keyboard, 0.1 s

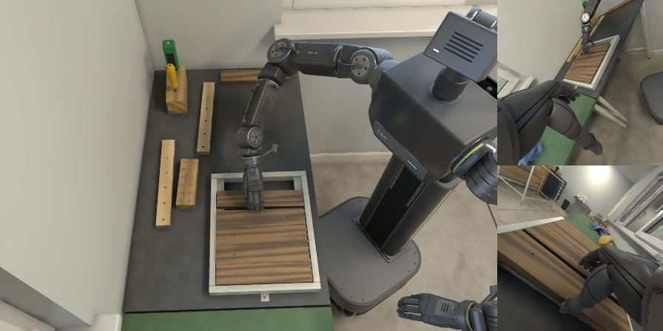R 30 1164 628, 10 97 -23, 4 -24 -97, 72, tips 13 -3 104, 17 81 106, 3 81 105, -11 82 102, -23 79 90. L 400 976 227, 0 100 0, 88 0 -47, 81, tips 13 10 103, 18 -89 104, 3 -90 105, -11 -90 102, -24 -88 86. Base. Camera 1993, 0 84 54, 100 0 0

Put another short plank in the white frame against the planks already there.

R> a1 r1 s2 x1
